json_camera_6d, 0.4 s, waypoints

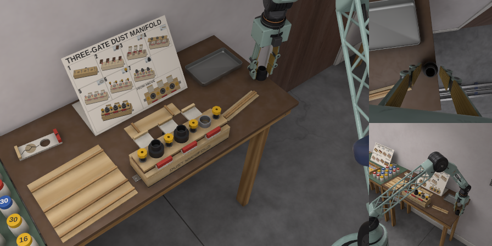R 319 -218 1596, -1 64 77, 93 -28 25, 66. Camera 1117, 1 -64 -77
{"arm": {"position": [0.319, -0.218, 1.596], "rotation": [-0.371, -0.718, 0.588, 0.928, -0.278, 0.246], "gripper": 0.066}}

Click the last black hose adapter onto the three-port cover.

{"arm": {"position": [0.319, -0.217, 1.597], "rotation": [-0.371, -0.720, 0.586, 0.928, -0.279, 0.245], "gripper": 0.041}}
